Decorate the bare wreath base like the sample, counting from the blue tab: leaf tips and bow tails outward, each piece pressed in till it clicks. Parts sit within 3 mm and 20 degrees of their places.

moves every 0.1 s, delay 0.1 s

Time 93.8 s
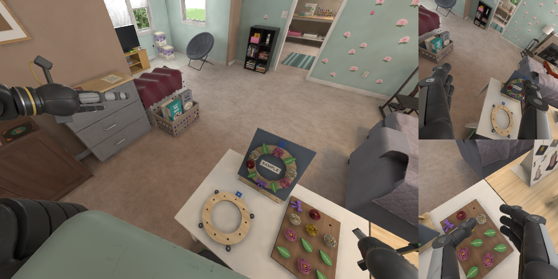C548 R635650267562574524538499407042t500470645i523529647m500529646r477529647e581632178 L425563348549542576586466463126t500576645i523426647m500426647r477426647e365568231

R500503501
R498503506502500501500
R496504511504501502500
R493504516505501503500
R491505520506501503500e510501509
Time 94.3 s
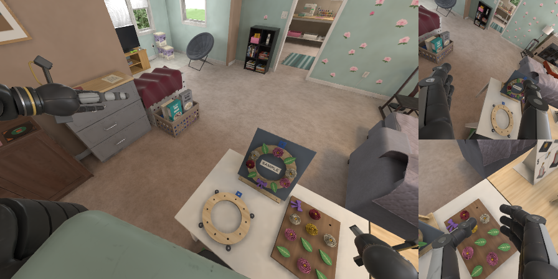C548 R633651271561575526537503407042t500470645i523529647m500529646r477529647e583632179 L425563348549542576586466463126t500576645i523426647m500426647r477426647e365569231

R488506523507502504500e517498508
R486507525508503505500e519497510
R484508527509503506500e518498512
R481510528509503507500e520497514
R479511527509504507500e521496515
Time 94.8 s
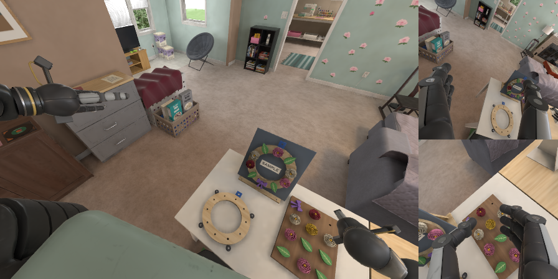C548 R625653285556575534531519407042t500470645i523529647m500529646r477529647e593631184 L425563348549542576586466463126t500576645i523426647m500426647r477426647e365568231

R477512527510504508500
R476514526510504509500
R475514524509504510500
R474515523509504512500
R475517520509504513500e527484520
